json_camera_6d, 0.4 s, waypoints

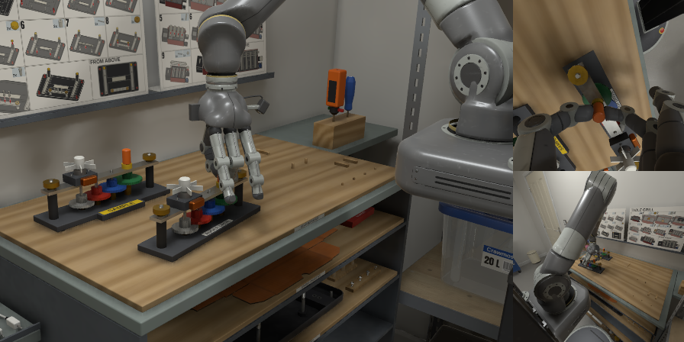R -68 15 1184, -1 97 26, 46 24 -86, 12, tips 0 -18 155, 30 95 176, 0 16 156, -30 103 173. Base. Camera 1375, 4 -95 -32
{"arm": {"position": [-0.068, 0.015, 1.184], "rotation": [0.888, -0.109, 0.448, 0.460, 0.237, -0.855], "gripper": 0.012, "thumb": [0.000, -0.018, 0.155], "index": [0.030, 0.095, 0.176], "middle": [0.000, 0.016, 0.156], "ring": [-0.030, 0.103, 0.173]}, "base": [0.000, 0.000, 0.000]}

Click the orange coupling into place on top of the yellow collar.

{"arm": {"position": [-0.067, 0.022, 1.185], "rotation": [0.887, -0.116, 0.447, 0.462, 0.229, -0.857], "gripper": 0.000, "thumb": [0.000, -0.006, 0.150], "index": [0.030, 0.090, 0.178], "middle": [0.000, -0.007, 0.146], "ring": [-0.030, 0.106, 0.171]}, "base": [0.000, 0.000, 0.000]}
